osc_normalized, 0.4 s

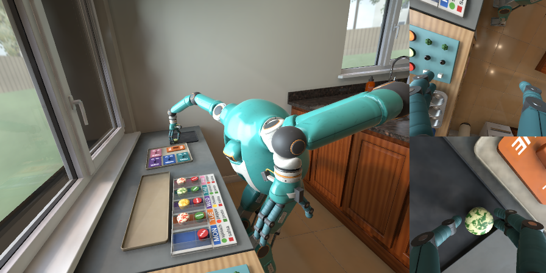R 282 -777 30, 3 3 -100, 79 61 5, 58, tips 0 -38 146, 12 37 146, -12 37 146. L 252 483 192, -1 2 -100, -100 -5 1, 126, tips 0 83 141, 12 -82 142, -12 -82 142. Base. Camera 558 800 604, -30 -89 -34, -93 35 -9

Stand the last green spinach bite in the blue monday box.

[0.000, 0.000, -0.003, 0.000, 0.000, 0.000, 0.31, 0.000, 0.033, 0.000, 0.000, -0.051, 0.000, 0.000, -0.052, 0.000, 0.000, 0.000, 0.000, 0.000, 0.000, 0.000, -1.00, 0.000, 0.000, 0.000, 0.000, 0.000, 0.000, 0.000, 0.000, 0.000, 0.000, 0.000, 0.000]
